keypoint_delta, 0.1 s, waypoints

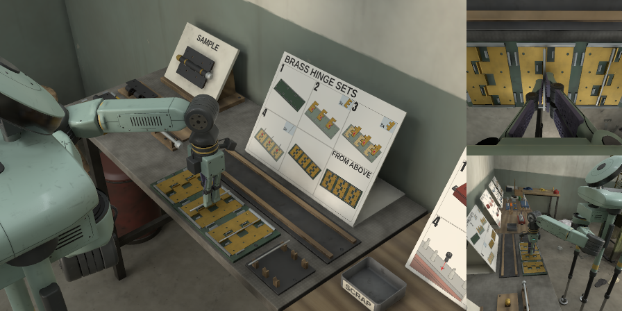R -108 983 1183, 0 100 0, 60 0 -80, 3. Camera 1025, -3 59 81, 100 5 0

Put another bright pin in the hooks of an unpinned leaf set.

R501501500502499496496499504
